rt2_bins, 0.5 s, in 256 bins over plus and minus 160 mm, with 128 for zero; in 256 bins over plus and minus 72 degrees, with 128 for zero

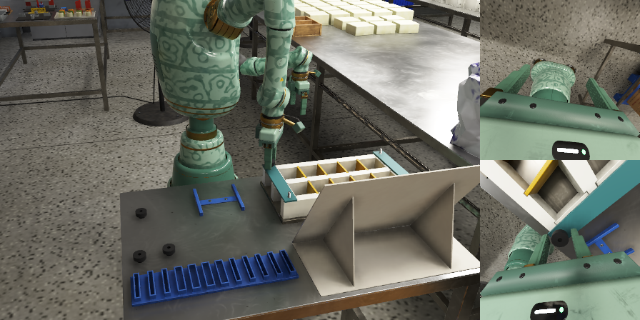R 123 -519 890, 0 1 -100, -51 -86 -1, 42. L 411 13 836, 0 0 -100, 0 -100 0, 110. Base. Camera -263 -1676 1545, 22 86 -47, 97 -24 1

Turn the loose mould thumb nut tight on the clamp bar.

0 128 128 128 128 128 130 213 128 128 128 128 128 128 0 128 128 128
